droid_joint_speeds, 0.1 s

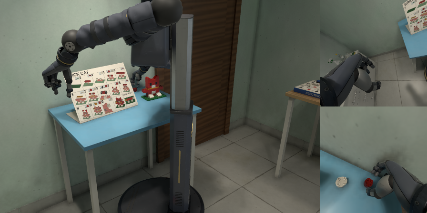R joints -27 25 41 86 41 -42 10, 286 -617 50, 15 12 -98, 67 -74 1, 47, tips 15 15 124, 23 79 125, 6 76 125, -10 41 65, -21 39 59. L joints 62 129 -77 131 114 -37 -28, 290 450 373, 0 0 -100, -94 34 0, 31, tips 15 -15 124, 15 -78 125, 6 -43 74, -10 -40 66, -21 -40 59. Torso joints 829. Base. Camera -214 1351 722, 14 -91 -39, -99 -15 -1

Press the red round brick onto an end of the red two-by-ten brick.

[0.01, 0.00, -0.01, -0.02, -0.01, 0.02, -0.01, 0.54, -0.001, 0.046, 0.002, 0.000, -0.041, 0.000, -0.010, -0.071, 0.000, 0.000, 0.000, 0.000, 0.000, 0.000, 0.000, 0.00, 0.00, 0.00, 0.00, 0.00, 0.00, 0.00, 0.68, 0.000, 0.000, 0.000, 0.000, 0.000, 0.000, 0.000, 0.000, 0.000, 0.000, 0.000, 0.000, 0.000, 0.000, 0.000, 0.000, 0.000, 0.000, 0.00]
